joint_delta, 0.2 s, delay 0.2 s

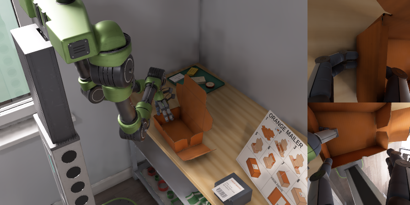R joints -43 11 93 8 -91 139, 424 53 127, 1 -43 -90, -11 -90 42, 126, tips 0 -75 146, 12 73 147, -12 74 147. L joints 5 3 75 60 -82 59, 515 121 9, 29 -31 -91, -16 -95 27, 8, tips 0 16 129, 12 -9 130, -12 -10 130. Torso joints 730. Base. Camera -287 -1188 1296, 37 70 -60, 86 -51 -6

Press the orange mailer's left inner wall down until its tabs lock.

R569418642569542423500t500500501i500500500m500500500 L499499500501502498492t500497499i500502500m500501500 B500500500
